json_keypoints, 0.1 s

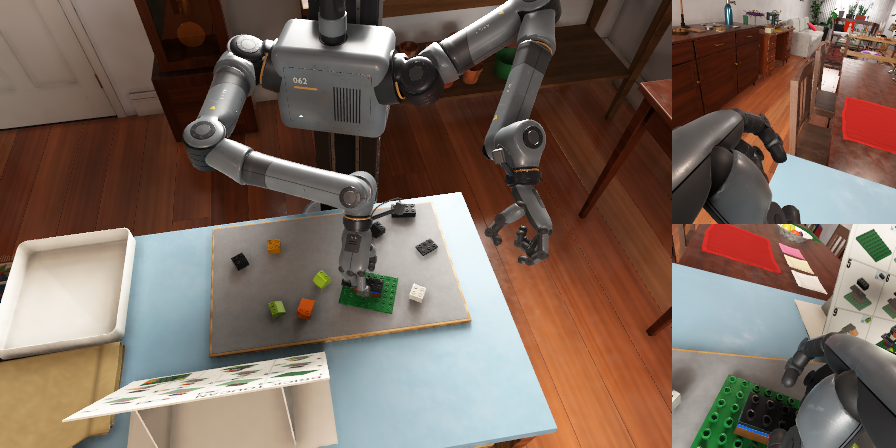R 508 170 64, 3 23 -97, 99 -17 -1, 25, tips 17 17 107, 27 75 108, 6 43 74, -13 41 65. L 501 440 242, 56 -37 -74, -56 -83 0, 26, tips 17 -17 107, 27 -75 109, 6 -44 74, -13 -40 67. Base. Camera 1065 242 1029, -58 -15 -80, -21 98 -3
{"right": {"points": [504.6, 141.9, 180.7, 486.2, 173.4, 64.1, 530.7, 165.8, 63.8], "thumb": [17.1, 17.4, 107.1], "index": [26.5, 74.8, 108.4], "middle": [5.6, 43.3, 73.7], "ring": [-13.2, 40.6, 65.3]}, "left": {"points": [433.9, 484.1, 330.5, 488.4, 420.5, 241.6, 514.0, 458.8, 241.8], "thumb": [17.2, -17.1, 107.5], "index": [26.6, -75.5, 109.0], "middle": [5.6, -44.0, 74.4], "ring": [-13.1, -40.2, 66.5]}, "base": [0.0, 0.0, 0.000]}

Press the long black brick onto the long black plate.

{"right": {"points": [504.5, 141.9, 180.4, 485.9, 173.4, 63.8, 531.0, 165.7, 63.5], "thumb": [17.2, 17.3, 107.1], "index": [26.5, 75.8, 109.4], "middle": [5.6, 43.3, 74.3], "ring": [-13.4, 40.6, 65.8]}, "left": {"points": [433.9, 483.9, 330.6, 488.3, 420.3, 241.6, 513.9, 458.5, 241.8], "thumb": [17.3, -17.0, 107.1], "index": [27.0, -76.0, 108.9], "middle": [5.6, -44.0, 74.5], "ring": [-13.2, -40.2, 66.4]}}
